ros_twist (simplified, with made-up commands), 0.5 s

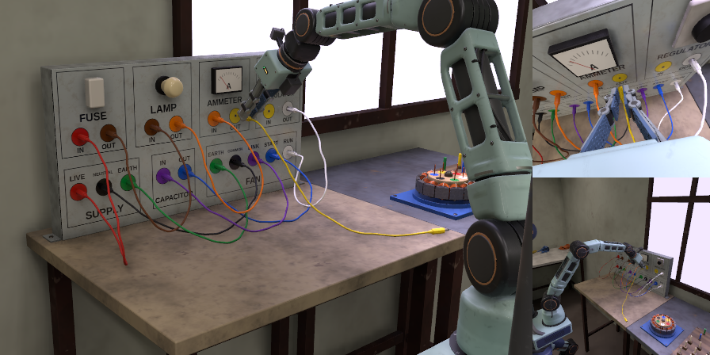R 755 -105 223, 72 1 -70, 2 -100 0, 11. Base. Camera -421 831 504, 74 -62 -28, -64 -77 2

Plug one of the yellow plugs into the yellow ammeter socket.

twist: {linear: {x: 0.007, y: -0.002, z: -0.002}, angular: {x: 0.00, y: 0.00, z: 0.00}}
gripper: {position: 0.000}
cmd_vel: {linear: {x: 0.000, y: 0.000}, angular: {z: 0.000}}
